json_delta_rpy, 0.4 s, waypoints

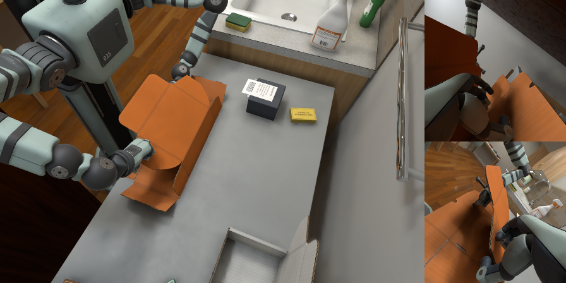R 383 -263 120, 0 20 -98, 2 98 20, 20, tips 13 11 90, 17 49 82, 5 39 65, -9 34 55. L 311 -79 27, 8 -65 -75, -10 75 -66, 29, tips 13 -11 90, 13 -67 92, 5 -37 63, -8 -34 56. Base. Camera 709 -512 773, -22 49 -84, 91 41 0

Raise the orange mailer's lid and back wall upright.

{"right": {"position": {"x": -16.3, "y": -0.5, "z": -37.7}, "rotation": {"roll": 0.3, "pitch": -0.1, "yaw": 7.2}, "grip": 0.33, "thumb": {"thumb_x": -0.1, "thumb_y": 0.3, "thumb_z": 0.1}, "index": {"index_x": -3.0, "index_y": 15.8, "index_z": 7.6}, "middle": {"middle_x": 0.0, "middle_y": -1.0, "middle_z": -1.0}, "ring": {"ring_x": 0.5, "ring_y": 0.0, "ring_z": 0.2}}, "left": {"position": {"x": 0.5, "y": -1.0, "z": -8.0}, "rotation": {"roll": -0.8, "pitch": 0.0, "yaw": -0.1}, "thumb": {"thumb_x": 1.2, "thumb_y": 2.4, "thumb_z": -1.1}, "index": {"index_x": -0.1, "index_y": 0.8, "index_z": 0.0}, "middle": {"middle_x": 0.0, "middle_y": 0.0, "middle_z": 0.1}, "ring": {"ring_x": 0.1, "ring_y": -0.3, "ring_z": -0.2}}}
